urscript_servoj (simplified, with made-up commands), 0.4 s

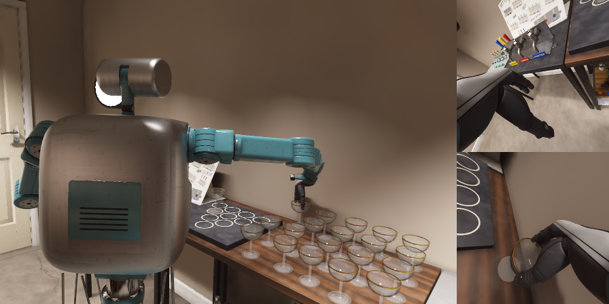R joints 64 88 -78 68 118 -38 -35, 438 -651 113, 0 0 -100, 100 0 0, 77, tips 15 2 125, 21 96 127, 4 93 126. L joints 39 35 -68 142 9 -107 74, 347 115 91, 0 0 -100, -100 0 0, 88, tips 15 5 124, 21 -98 125, 4 -98 125. Torso joints 312. Base. Camera -902 -270 555, 99 -4 -16, -3 -100 4
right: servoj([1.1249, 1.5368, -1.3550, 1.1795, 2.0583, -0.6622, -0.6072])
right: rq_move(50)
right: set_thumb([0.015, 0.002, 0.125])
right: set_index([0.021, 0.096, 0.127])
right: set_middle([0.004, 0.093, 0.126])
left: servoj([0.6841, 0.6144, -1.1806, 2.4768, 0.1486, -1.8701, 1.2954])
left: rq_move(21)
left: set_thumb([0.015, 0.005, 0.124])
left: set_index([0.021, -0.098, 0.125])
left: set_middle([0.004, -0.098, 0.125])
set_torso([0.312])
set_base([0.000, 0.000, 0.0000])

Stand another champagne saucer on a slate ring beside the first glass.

right: servoj([1.1961, 1.5272, -1.2792, 1.3251, 1.8293, -0.7517, -0.3879])
right: rq_move(90)
right: set_thumb([0.018, 0.028, 0.124])
right: set_index([0.020, 0.083, 0.128])
right: set_middle([0.004, 0.087, 0.126])
